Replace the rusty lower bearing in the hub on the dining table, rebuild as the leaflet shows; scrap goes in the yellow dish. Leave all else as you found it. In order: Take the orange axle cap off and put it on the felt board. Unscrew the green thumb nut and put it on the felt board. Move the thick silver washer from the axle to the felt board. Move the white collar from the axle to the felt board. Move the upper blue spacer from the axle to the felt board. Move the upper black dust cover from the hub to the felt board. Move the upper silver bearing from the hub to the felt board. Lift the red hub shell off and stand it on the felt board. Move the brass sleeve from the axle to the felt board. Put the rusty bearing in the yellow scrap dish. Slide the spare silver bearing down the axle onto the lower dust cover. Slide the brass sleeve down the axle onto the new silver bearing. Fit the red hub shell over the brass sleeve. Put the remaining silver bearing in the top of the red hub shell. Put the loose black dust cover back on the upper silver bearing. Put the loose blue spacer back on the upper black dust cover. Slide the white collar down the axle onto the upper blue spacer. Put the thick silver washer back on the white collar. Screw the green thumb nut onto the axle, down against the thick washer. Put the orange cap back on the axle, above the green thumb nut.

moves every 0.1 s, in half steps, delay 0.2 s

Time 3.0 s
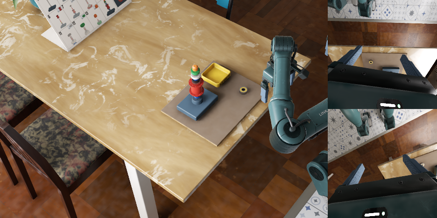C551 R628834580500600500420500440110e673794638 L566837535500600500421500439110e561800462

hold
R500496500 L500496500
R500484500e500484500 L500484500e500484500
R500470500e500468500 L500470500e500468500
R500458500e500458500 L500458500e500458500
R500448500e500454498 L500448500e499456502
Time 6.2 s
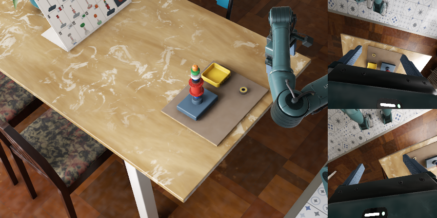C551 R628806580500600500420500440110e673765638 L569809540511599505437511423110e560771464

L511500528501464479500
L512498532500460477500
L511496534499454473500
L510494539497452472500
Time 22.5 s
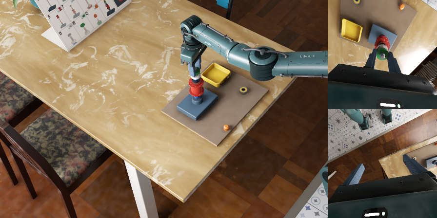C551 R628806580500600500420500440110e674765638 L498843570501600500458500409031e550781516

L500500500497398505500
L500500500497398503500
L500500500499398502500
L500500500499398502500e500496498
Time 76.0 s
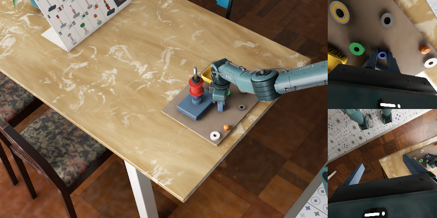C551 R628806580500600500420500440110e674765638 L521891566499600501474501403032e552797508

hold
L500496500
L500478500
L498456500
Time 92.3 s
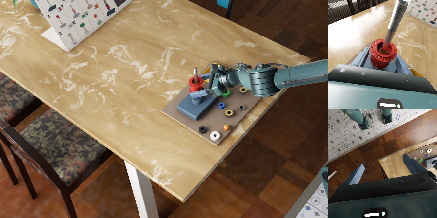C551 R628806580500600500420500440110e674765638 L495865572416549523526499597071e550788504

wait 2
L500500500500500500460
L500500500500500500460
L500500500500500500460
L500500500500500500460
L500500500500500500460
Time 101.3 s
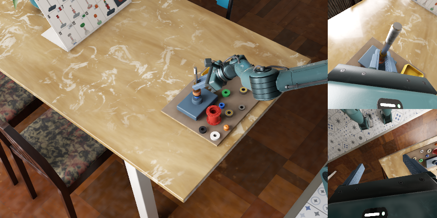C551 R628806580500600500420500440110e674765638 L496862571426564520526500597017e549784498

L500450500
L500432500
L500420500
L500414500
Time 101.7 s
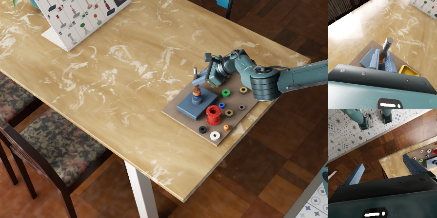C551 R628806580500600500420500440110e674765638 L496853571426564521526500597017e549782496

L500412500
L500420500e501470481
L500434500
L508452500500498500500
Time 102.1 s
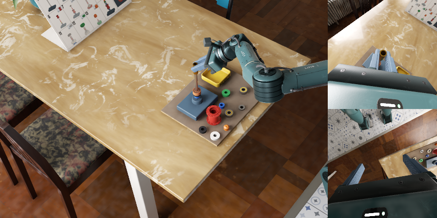C551 R628806580500600500420500440110e674765638 L496834571426564521526499596017e550776490

L523468500
L544480501
L568490501
L585504501
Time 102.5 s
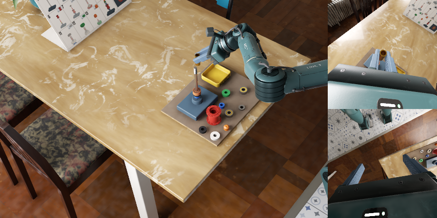C551 R628806580500600500420500440110e674765638 L500825571425564520526499597017e550772487

L591520502
L585538503
L573560502
L554578501e494520533
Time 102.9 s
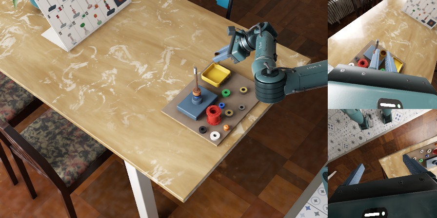C551 R628806580500600500420500440110e674765638 L518827571425563520526499597017e550773487

L535590499e494522534
L523594500
L515596500
L508598500
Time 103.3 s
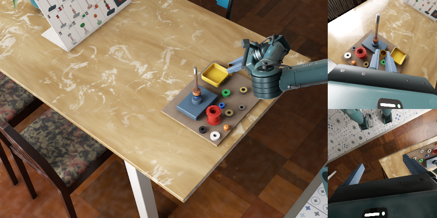C551 R628806580500600500420500440110e674765638 L529845571425563520526499597017e549777494

L506598500
L506596500
L504592499
L502580500
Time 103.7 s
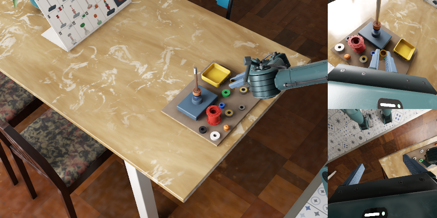C551 R628806580500600500420500440110e674765638 L531866571425564520525500597017e550787502

L500564500e510530524
L500544500e507518519
L500522500
L502508500
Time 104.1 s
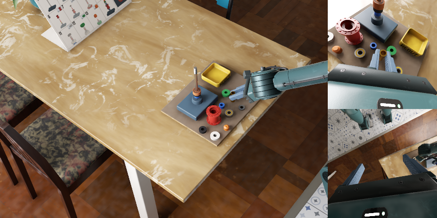C551 R628806580500600500420500440110e674765638 L531882571425564520525500597017e552796508

hold
hold
L500502500500500498533
hold
L500502500
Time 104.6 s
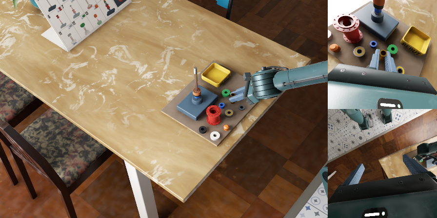C551 R628806580500600500420500440110e674765638 L531884571425564520525499597017e552797509

hold
hold
hold
L500488500
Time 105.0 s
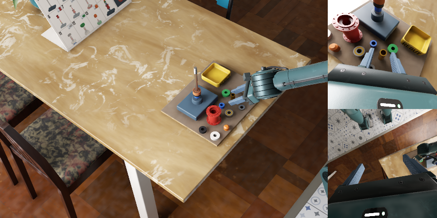C551 R628806580500600500420500440110e674765638 L531884571426564520525499597050e552797509

L498468499
L489448497
L471434491
L448444489
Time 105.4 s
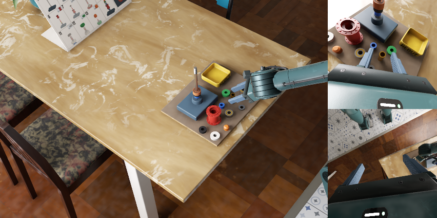C551 R628806580500600500420500440110e674765638 L530880571426564520525499597050e552795508

L425468488
L409488492
L402496498e498486499
L410498504
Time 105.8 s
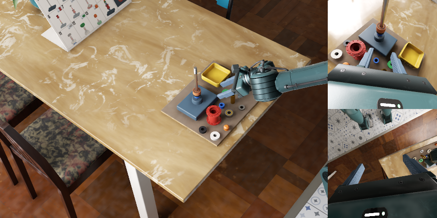C551 R628806580500600500420500440110e674765638 L517870569426564520525500597050e550788500

L426498510
L447500509
L465500507
L481498505
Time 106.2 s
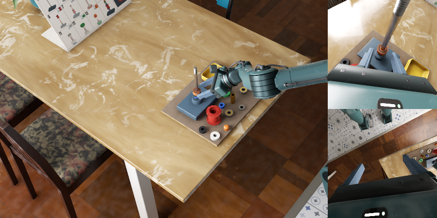C551 R628806580500600500420500440110e674765638 L499869570426564520525499597050e550786501

hold
hold
L500500500
hold
hold
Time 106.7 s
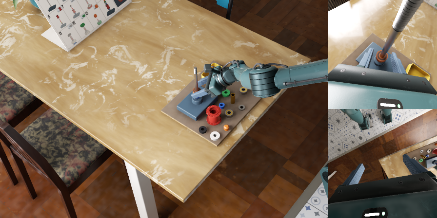C551 R628806580500600500420500440110e674765638 L496869571426564520525499597050e550787503

hold
hold
L500500500500500500460
L500500500500500500460
L500500500500500500460
L500500500500500500461
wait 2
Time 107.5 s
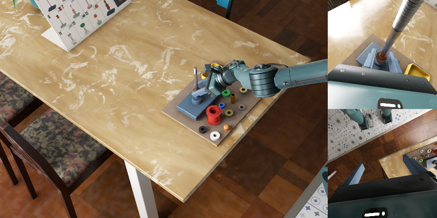C551 R628806580500600500420500440110e674765638 L496869571426564520525499597032e550787503

L500494500
L500482500
L500464500
L500444500
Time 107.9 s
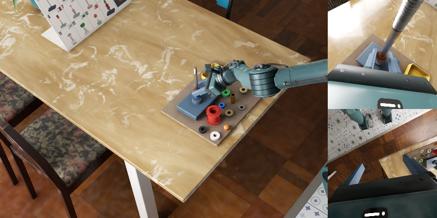C551 R628806580500600500420500440110e674765638 L496869571426564520525499597031e550786503

L500426500
L500412500
L500406500e500460469
L500404500e502460468
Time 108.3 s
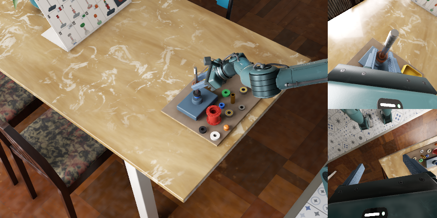C551 R628806580500600500420500440110e674765638 L496857571426564520525499597031e549781498

L500412500e503470472
Re500502500 L500430500e503478479
L504448509500502502500e502484491
L512464524500504502500
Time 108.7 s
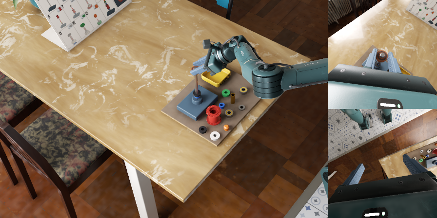C551 R628806580500600500420500440110e674764638 L496837571426564520526499597031e550773491

L526478545500506500500
L538490567500510500500
L548504583500514500500
L551516588500514500500
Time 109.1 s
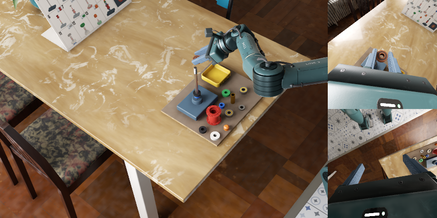C551 R628806580500600500420500440110e674765638 L499828576426564522528499596031e549771492

L548530585500512500500e499508577
L544550577500512500500e502514574
L536570561500510500500e506526564
L525586543502508500500
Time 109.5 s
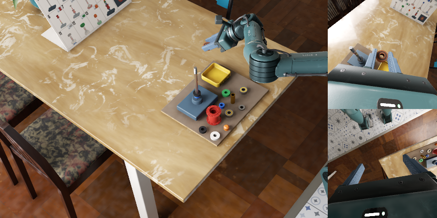C551 R628806580500600500420500440110e674765638 L510832594429564529537499593031e548772507

L515596527
L510602516500504500500
L506602509
L503598503
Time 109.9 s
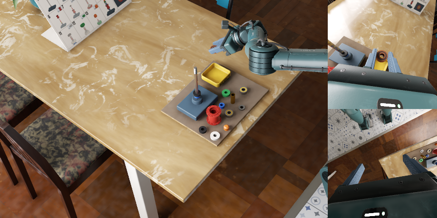C551 R628806580500600500420500440110e674765638 L515850605431564533542499591031e550780519

L502586501
L502568500
L500546498
L500524498
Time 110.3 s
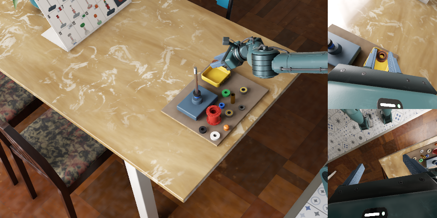C551 R628806580500600500420500440110e673765638 L516871606431564534543499590031e554792526

L500510500
hold
hold
L500498500
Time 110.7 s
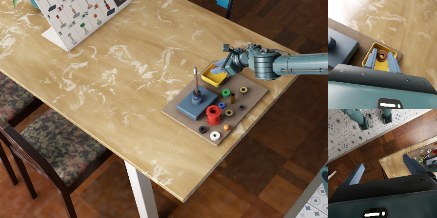C551 R628806580500600500420500440110e674765638 L516878606431564534543499590031e556796528

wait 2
L500514500e506502509
L500528500
L502538500
L502542500
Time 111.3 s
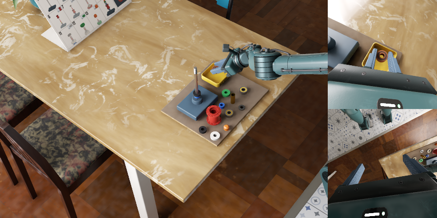C551 R628806580500600500420500440110e674765638 L516879606431564534543499590031e556796529

L500528500
L500514502
hold
hold
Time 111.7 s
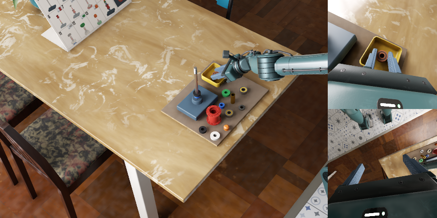C551 R628806580500600500420500440110e674765638 L516887606431564534543499590031e559801531

hold
L502502500500500500510
L502502500500500500508
hold
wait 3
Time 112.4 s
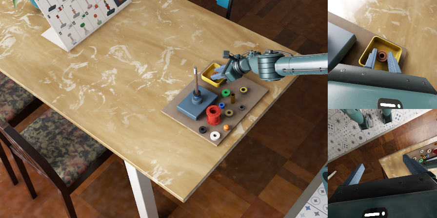C551 R628806580500600500420500440110e674765638 L516887606431564534543499590031e559802531

hold
hold
L500492498
L501480498
L513468486
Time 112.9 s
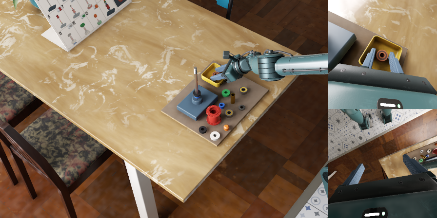C551 R628806580500600500420500440110e674765638 L517887606431564534543499590039e559802531

L530462474500502500500
L549464459500504500500
L566472444500504500500
L575486438500504500500e484484453
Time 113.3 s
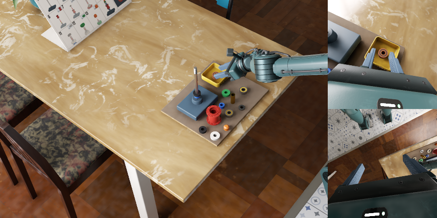C551 R628806580500600500420500440110e674765638 L521880602431564535544499590039e556797526

L575500438500504500500
L565514446500504500500
L545526460
L527528475
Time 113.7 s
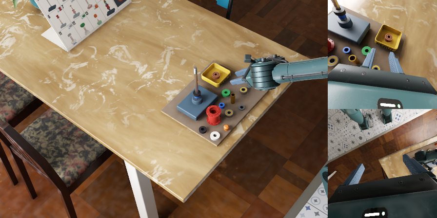C551 R628806580500600500420500440110e674765638 L537878589432564537547499588039e552794516

L512518491
L504508499
L500504500
hold
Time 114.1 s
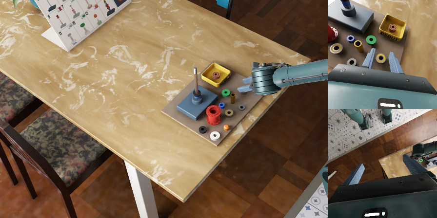C551 R628806580500600500420500440110e674765638 L542882585432564537548499588039e553797514

hold
hold
L500518500500502500511
L500532500
L500528500
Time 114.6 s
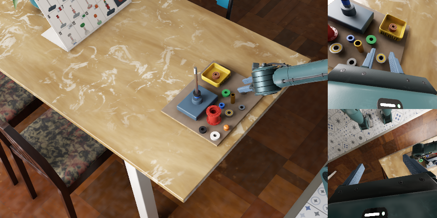C551 R628806580500600500420500440110e674765638 L542883584432564537548499588039e553798514

L500514500
L500506500
hold
hold
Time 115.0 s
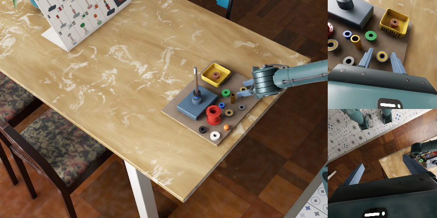C551 R628806580500600500420500440110e674765638 L542888584433564538548499588050e554801515

L500500500500500500460
L500498500500500500460
L500500500500500500460
L500500500500500500464
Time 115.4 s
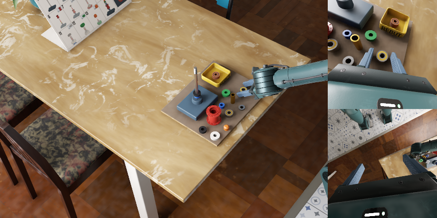C551 R628806580500600500420500440110e674765638 L542888585433564538548499587045e554801515

hold
hold
L500498500
L500488500
L498472500
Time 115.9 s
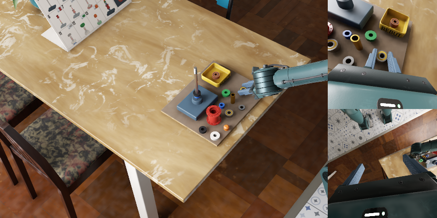C551 R628806580500600500420500440110e674765638 L542888585433564538548499587030e554801515

L498450499500498500500
L498430499
L496412499500498500500e484450477
L491400496500496500500e484444471
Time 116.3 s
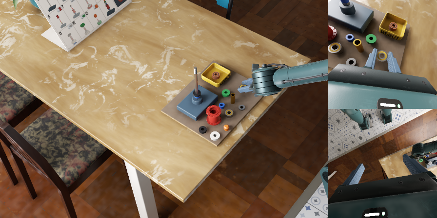C551 R628806580500600500420500440110e674765638 L542882584433564538548499588030e553798513

L486396493500496500500e486442462
L479396491500494500500
L468400488500492500500
L459406484500490500500
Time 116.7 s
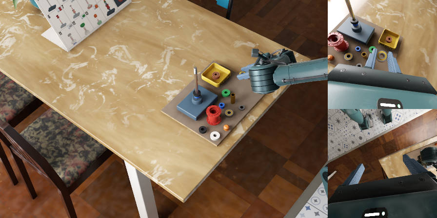C551 R628806580500600500420500440110e674765638 L540861583432564536546499589030e549786506

L443414477500488502500
L431426470500488502500
L417444465500486500500
L410462463500484500500
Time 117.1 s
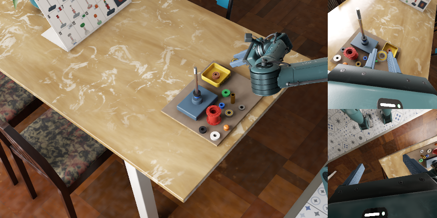C551 R628806580500600500420500440110e674765638 L531840580430564531540499592030e549777496

L415478466500486500500
L427490471500488500500e502492483
L447498478500492502500e500494494
L467502484499494502500
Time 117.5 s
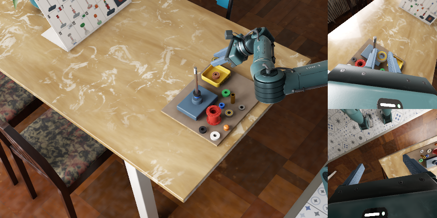C551 R628806580500600500420500440110e674765638 L513831572427564524530499595030e550774487

L483502492
L495500497500500500500
hold
hold
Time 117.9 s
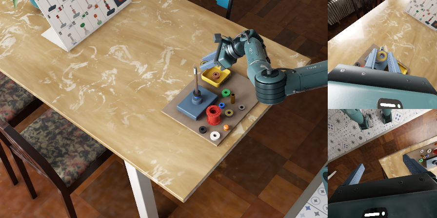C551 R628806580500600500420500440110e674765638 L504831568425564520526500597030e551773486

hold
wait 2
L487500505
L473500509
L465502509
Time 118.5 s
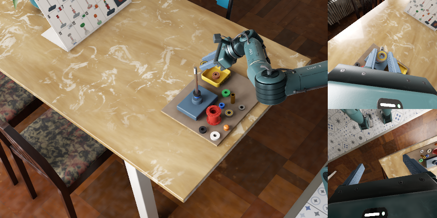C551 R628806580500600500420500440110e674765638 L504831568426563521526499597030e551773485

L463504509
L473504509
L486504503
L496506499
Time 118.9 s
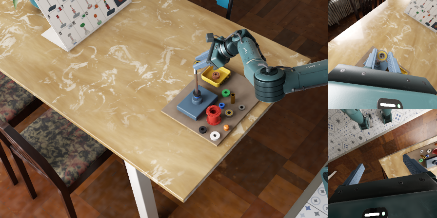C551 R628806580500600500420500440110e674765638 L497831570426564520526499597030e550773488

L500510500
L502516501
L500524500
L500540500
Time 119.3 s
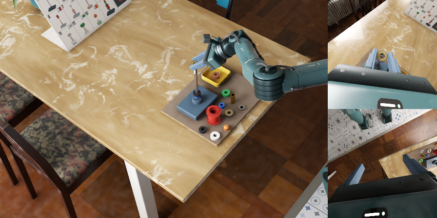C551 R628806580500600500420500440110e674765638 L496833571426564521526499597030e550773489

L500560500
L500578500
L500590500e498530532
L500592500e499530535
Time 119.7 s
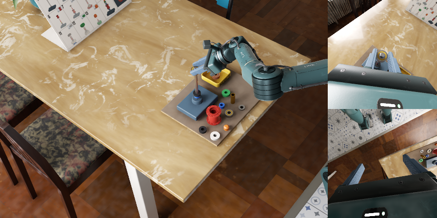C551 R628806580500600500420500440110e674765638 L496842571426564520526499597030e549776492

L500588500
L502572500
L502554500
L500532500
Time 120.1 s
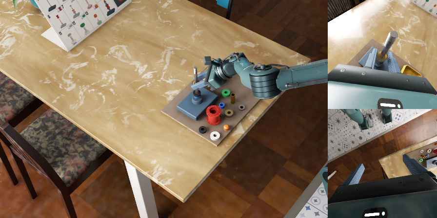C551 R628806580500600500420500440110e674765638 L496862571426563521526499597030e549784499

L500514500
hold
L500504500
hold
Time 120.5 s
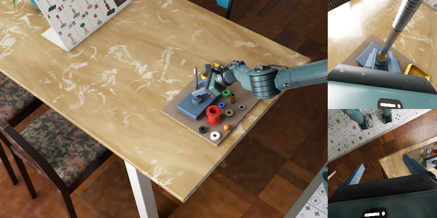C551 R628806580500600500420500440110e674765638 L496869571425563520526499597030e550788502

hold
L500504500500500498512
hold
L500504500
hold
L512498497
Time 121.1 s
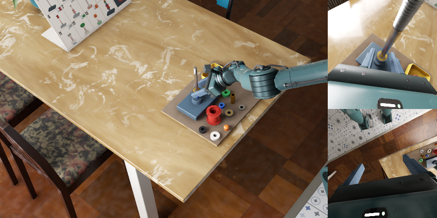C551 R628806580500600500420500440110e674765638 L495870571426564520526499597042e550788502

L530496495
L551494491
L571494488
L584494491
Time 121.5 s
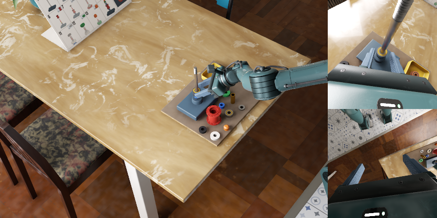C551 R628806580500600500420500440110e674765638 L500869570426564520526499597042e550787501

L590492498
L590494506e499502513
L586502513
L566516514
